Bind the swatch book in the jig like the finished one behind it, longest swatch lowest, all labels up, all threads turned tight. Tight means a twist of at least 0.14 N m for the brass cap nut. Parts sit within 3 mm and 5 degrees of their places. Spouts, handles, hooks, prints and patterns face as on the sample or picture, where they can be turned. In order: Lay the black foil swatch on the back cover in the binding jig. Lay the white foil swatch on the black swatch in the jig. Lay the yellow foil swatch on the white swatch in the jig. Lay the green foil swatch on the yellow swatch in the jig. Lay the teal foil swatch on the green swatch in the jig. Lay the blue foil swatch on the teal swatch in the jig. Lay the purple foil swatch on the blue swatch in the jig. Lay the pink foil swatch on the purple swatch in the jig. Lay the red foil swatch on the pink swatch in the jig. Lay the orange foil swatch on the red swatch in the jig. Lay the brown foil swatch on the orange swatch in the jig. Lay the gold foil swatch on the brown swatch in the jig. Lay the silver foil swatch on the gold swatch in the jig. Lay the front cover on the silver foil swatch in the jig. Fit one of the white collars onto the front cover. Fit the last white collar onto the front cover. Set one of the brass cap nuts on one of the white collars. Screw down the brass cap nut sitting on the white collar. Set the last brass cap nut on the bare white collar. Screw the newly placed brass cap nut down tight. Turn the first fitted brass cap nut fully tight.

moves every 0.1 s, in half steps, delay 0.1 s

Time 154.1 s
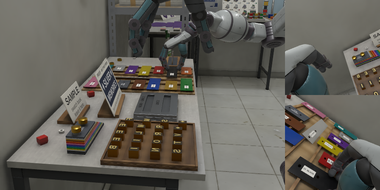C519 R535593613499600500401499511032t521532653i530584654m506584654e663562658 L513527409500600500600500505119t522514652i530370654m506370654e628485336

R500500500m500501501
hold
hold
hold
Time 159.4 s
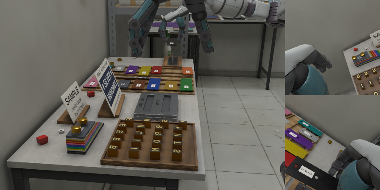C519 R536568660499600500401499512045t521522653i530587655m506588654e673538670 L513527409500600500600500505119t522514652i530370654m506370654e628484336

R500502535
hold
R500500502
hold
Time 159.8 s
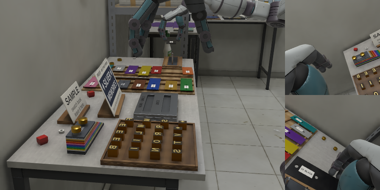C519 R536568669499600500401499512045t521522653i530587655m506588654e674538670 L513527409500600500600500505119t522514652i530370654m506370654e628485336

hold
R506514499500504502500t502505499i500497499
R510530498499506502500
R511540495
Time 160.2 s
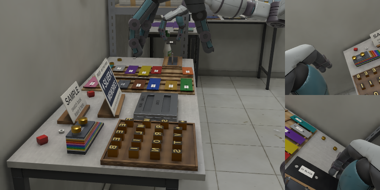C519 R537569668499600500401499513044t521523653i530587655m506588654e674539670 L513527409500600500600500505119t522514652i530370654m506370654e628485336

R508538498
R504532499
R502526500
R500518500
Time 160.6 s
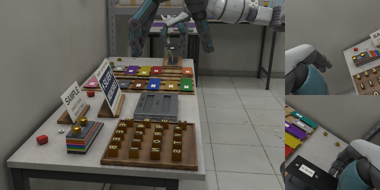C519 R539577668498600500401498515044t522523653i530587655m506588654e677544667 L513527409500600500600500505119t522514652i530370654m506370654e628485336

R500512500
Rt499505500
hold
hold
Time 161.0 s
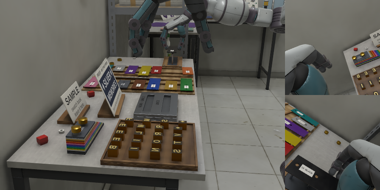C519 R539580668498600500401498515045t522523653i530587655m506588654e678545667 L513527409500600500600500505119t522514652i530370654m506370654e628485336

R500502500500496502500
R500504500501494504500
R500502502501496504500
R500500500500498502500
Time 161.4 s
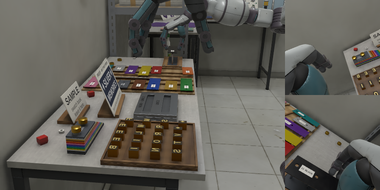C519 R539580668497600500401497513044t521523654i530587655m506588655e678545666 L513527409500600500600500505119t522514652i530370654m506370654e628485336

hold
hold
hold
hold
R502504500
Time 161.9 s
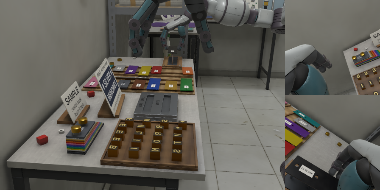C519 R538580668496600500401496512044t521523654i530587655m506588655e679546666 L513527409500600500600500505119t522514652i530370654m506370654e628485336

R502506500
R500510498
R498514500
R500524500
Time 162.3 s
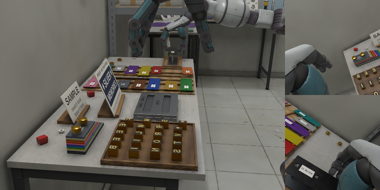C519 R539582668496600500401496512044t521523654i530587655m506588655e679546666 L513527409500600500600500505119t522514652i530370654m506370654e628485336

R500532500
R500534500
R500532500
R500532500
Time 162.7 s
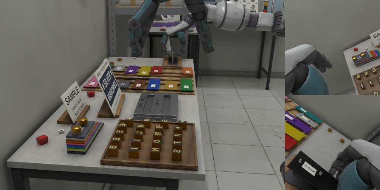C519 R539588668496600500401496512044t521523653i530587655m506587654e679549665 L513527409500600500600500505119t522514652i530370654m506370654e628485336

R500532500t501503500i500497500
R500520500t500499500i500501500
Rt500496500i500506500m500503500
R500500500t500493500i500509500m500507500
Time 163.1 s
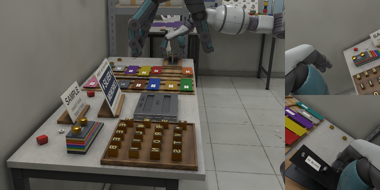C519 R539593668496600500401496512041t521525653i530586654m506587654e680551663 L513527409500600500600500505119t522514652i530370654m506370654e628485336

Rt500493500i500509500m500508500
Rt500497500
hold
Rt500501500
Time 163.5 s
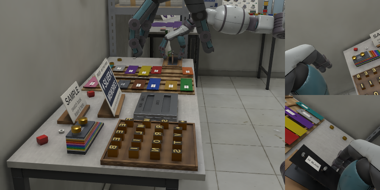C519 R539593668496600500401496512056t521519653i530596654m506596654e679551663 L513527409500600500600500505119t522514652i530370654m506370654e628485336

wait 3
R502500500t500498500i500503500m500503500
R504498499
R504486499t500498500
R502474500
R500464500
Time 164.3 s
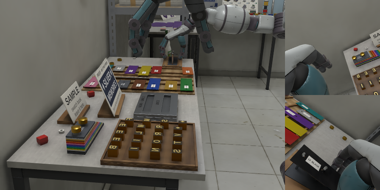C519 R539592667496600500401496512060t521518653i530598654m506598654e680551664 L513527409500600500600500505119t522514652i530370654m506370654e628485336

R500460500
R500452500
R500446498t500503500i500498500m500498500
R500442490t500506500i500495500m500495500
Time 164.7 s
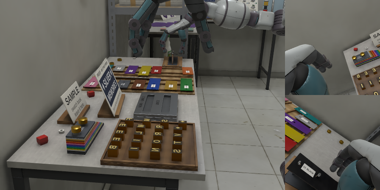C519 R539583667496600500401496512060t521518653i530599654m506599654e679547666 L513527409500600500600500505119t522514652i530370654m506370654e628485336

R499448478t500509500i500492500m500492500
R494468458500500498500t500511500i500490500m500490500
R493490444499500496500t500511500i500489500m500489500
R492502440499500496500t500510500i500489500m500489500
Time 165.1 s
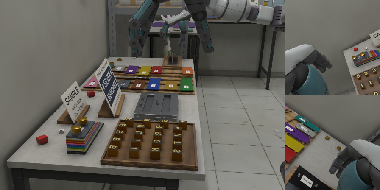C519 R539573663496600500401496512044t521526653i530591654m506590654e678542668 L513527409500600500600500505119t522514652i530370654m506370654e628485336

R491504447499500496500t500510500i500489500m500489500
R493504452t500502499i500498499m500499499
R494504460500500498500t500499500i500499500m500499500
R496502466500500498500t500501500i500498500m500498500
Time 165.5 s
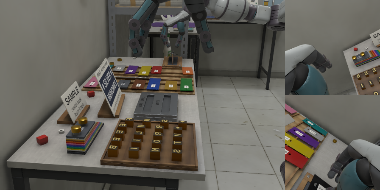C519 R537574651499600500401499512020t521538653i530578654m506578654e673542668 L513527409500600500600500505119t522514652i530370654m506370654e628485336

R495502472t500503500
R498500484t500502500i500499500m500499500
Rt500503500i500499500m500499500
Rt500499500i500501500m500501500
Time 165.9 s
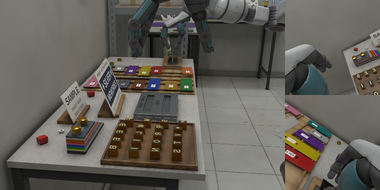C519 R536574645500600500401500512018t521538653i530577654m506577654e671543668 L513527409500600500600500505119t522514652i530370654m506370654e628485336

Rt500503500i500498500m500499500
R500502500t500501500i500499500
R500506500t500503500
R500510500t499500500
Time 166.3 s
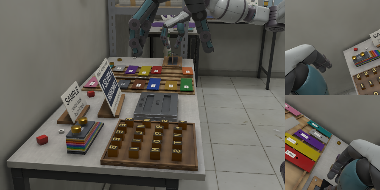C519 R536574645500600500401500512016t522540653i530576654m506576654e671543668 L513527409500600500600500505119t522514652i530370654m506370654e628485336

R500510500t500499500
R500510500t500499500
R500512500
R500512500
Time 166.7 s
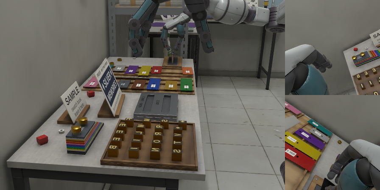C519 R536576645500600500401500512016t521540653i530576654m506576654e672544668 L513527409500600500600500505119t522514652i530370654m506370654e628485336

R500510500
R500510500
R500512500
R500512500
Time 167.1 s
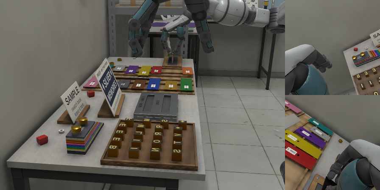C519 R536579645500600500401500512016t521540653i530576654m506576654e672545667 L513527409500600500600500505119t522514652i530370654m506370654e628485336

R500510500
R500510500
R500512500
R500512500
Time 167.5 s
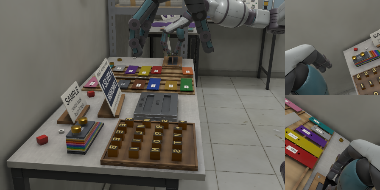C519 R536581645500600500401500512016t521540653i530576654m506576654e672546667 L513527409500600500600500505119t522514652i530370654m506370654e628485336

R500510500
R500510500
R500512500
R498512500
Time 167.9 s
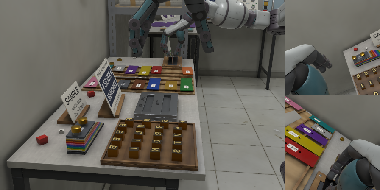C519 R536583645500600500401500512016t521540653i530576654m506576654e673547666 L513527409500600500600500505119t522514652i530370654m506370654e628485336

R498510500
R500510502
R500510502
R500510500
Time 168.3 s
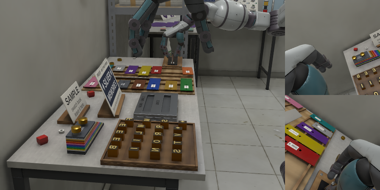C519 R536586646500600500401500512016t521540653i530576654m506576654e673548666 L513527409500600500600500505119t522514652i530370654m506370654e628485336

R500510500
R500512500
R500512500
R500510498
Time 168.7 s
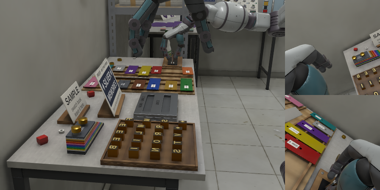C519 R536588646500600500401500512016t521540653i530576654m506576654e673549665 L513527409500600500600500505119t522514652i530370654m506370654e628485336

R500510498
R500510500
R500512500
R500512500
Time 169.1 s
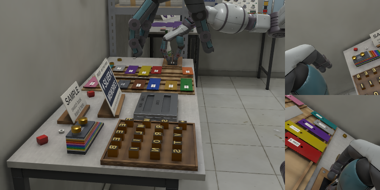C519 R536590646500600500401500512016t521540653i530576654m506576654e673550665 L513527409500600500600500505119t522514652i530370654m506370654e628485336

R500512500
R500510500
hold
hold
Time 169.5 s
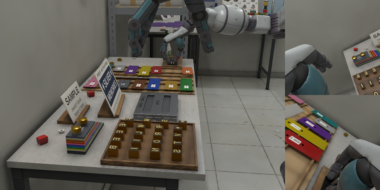C519 R536593645500600500401500512016t521540653i530576654m506576654e674551664 L513527409500600500600500505119t522514652i530370654m506370654e628485336

hold
hold
R500502500
R500504500
R500504500
R500500500
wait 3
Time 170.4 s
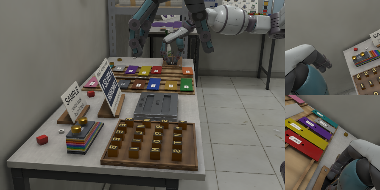C519 R536593645500600500401500512016t521540653i530576654m506576654e674551664 L513527409500600500600500505119t522514652i530370654m506370654e628485336

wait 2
R500492500
R500482500t500498500i500502500m500502500
R500468500t500494500i500505500m500505500
R500458500t500491500i500509500m500508500
R500448500t500489500i500510500m500510500
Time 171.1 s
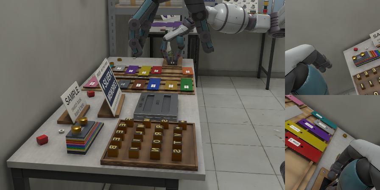C519 R536589645500600500401500512020t521538653i530578654m506578654e673550665 L513527409500600500600500505119t522514652i530370654m506370654e628485336

R500444500t500489500i500511500m500511500
R497442497t500490500i500510500m500510500
R491446488500498498500
R480460476500486500500i500503500
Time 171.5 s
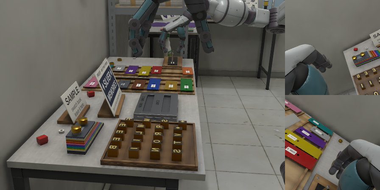C519 R536578645500600500401500512046t521525653i530591654m506591654e671545667 L513527409500600500600500505119t522514652i530370654m506370654e628485336

R469472466499474502500
R463486460497466503500
R461492458497464503500
R460498456497464503500
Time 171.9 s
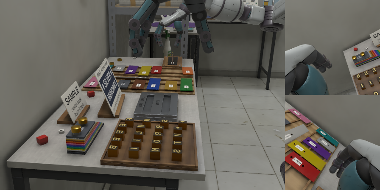C519 R530571639499600499400499496052t521522653i530594654m506594654e664544668 L513527409500600500600500505119t522514652i530370654m506370654e628485336

R462500456497464505500
R463502458497464505500
R461502458497464503500
R460502456499464502500
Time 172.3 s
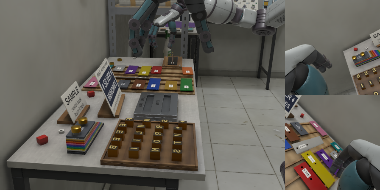C519 R522571629497600497405496469052t521522653i530594654m506594654e653548665 L513527409500600500600500505119t522514652i530370654m506370654e628485336

R460502456499464502500
R460502456497464505500
R461502458497464505500
R463502458497464503500
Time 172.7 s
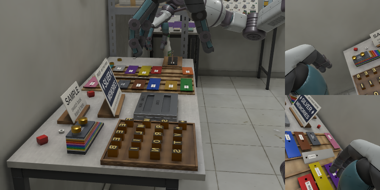C519 R513571620496600494417494445052t521522653i530594654m506594654e640553661 L513527409500600500600500505119t522514652i530370654m506370654e628485336

R463504458499464502500
R460506456499464502500
R460510456499464502500
R461512458497464503500
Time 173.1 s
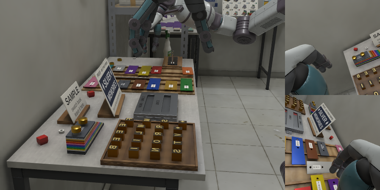C519 R505572610496600491435491425052t521522653i530594654m506594654e625556654 L513527409500600500600500505119t522514652i530370654m506370654e628485336

R463516460497464503500
R463520460499464502500
R464524461499464504500
R466528463499464504500
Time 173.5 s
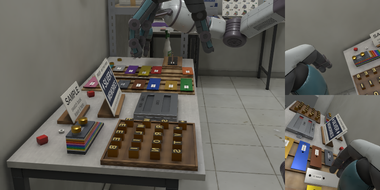C519 R497576602497599488458488410052t521522653i530594654m506594654e611558646 L513527409500600500600500505119t522514652i530370654m506370654e628485336

R466532463499466502500
R466532463499470502500
R469532464500474502500
R472528470
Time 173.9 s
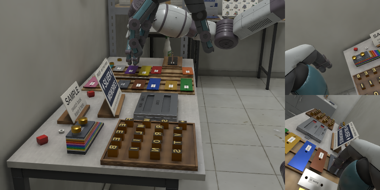C519 R490582593498599485482485403052t521522653i530594654m506594654e598558636 L513527409500600500600500505119t522514652i530370654m506370654e628485336

R477524475500496500500
R483518481
R491512488
R495506495
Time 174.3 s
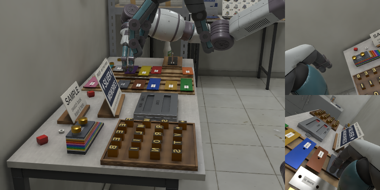C519 R485588588499599485488485402052t521522653i530594654m506594654e592558630 L513527409500600500600500505119t522514652i530370654m506370654e628485336

R498502499
R500500500
hold
hold
R504504501
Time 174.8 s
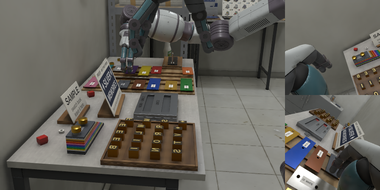C519 R485588587499599485488485402052t521522653i530594654m506594654e591558630 L513527409500600500600500505119t522514652i530370654m506370654e628485336

R506506501
R506508501
R502510500
R500512500
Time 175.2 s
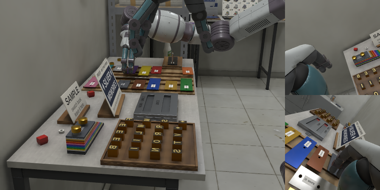C519 R486589587499599485488485402052t521522653i530594654m506594654e592559630 L513527409500600500600500505119t522514652i530370654m506370654e628485336

R500510500
R500510500
R500510500
R500510500
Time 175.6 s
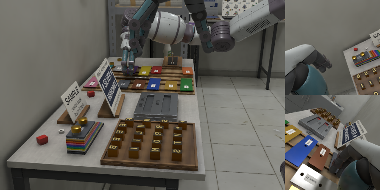C519 R486592587499599485488485402052t521522653i530594654m506594654e593560630 L513527409500600500600500505119t522514652i530370654m506370654e628485336

R500510500
R500510500
R500508500
R500506500
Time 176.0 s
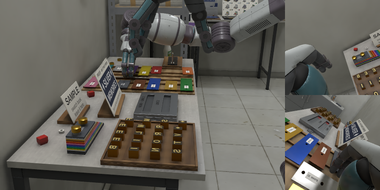C519 R486594587499599485488485402052t521522653i530594654m506594654e593560629 L513527409500600500600500505119t522514652i530370654m506370654e628485336

R500506500
R500508500
R500500500
hold
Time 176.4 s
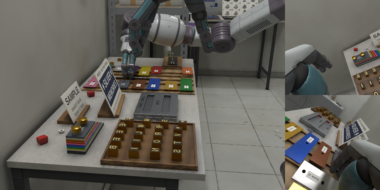C519 R486595587499599485488485402052t521522653i530594654m506594654e593561629 L513527409500600500600500505119t522514652i530370654m506370654e628485336

hold
hold
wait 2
R500500498
R499500494
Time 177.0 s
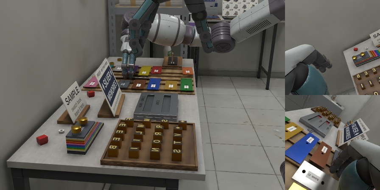C519 R486595587499599485488485402052t521522653i530594654m506594654e593561629 L513527409500600500600500505119t522514652i530370654m506370654e628485336

R500500492
R501500494
R499500494
R499500494
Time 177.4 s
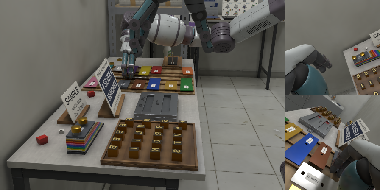C519 R486595586499599485488485402052t521522653i530594654m506594654e593561629 L513527409500600500600500505119t522514652i530370654m506370654e628485336

R499500494
R501500496
hold
hold
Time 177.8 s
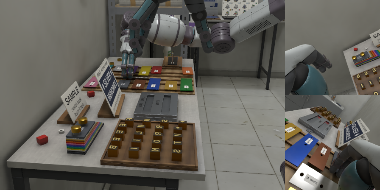C519 R485594585499599485488485402052t521521653i530594654m506594654e593561628 L513527409500600500600500505119t522514652i530370654m506370654e628485336

hold
R499500504
R500500508
R501502512
R502504510
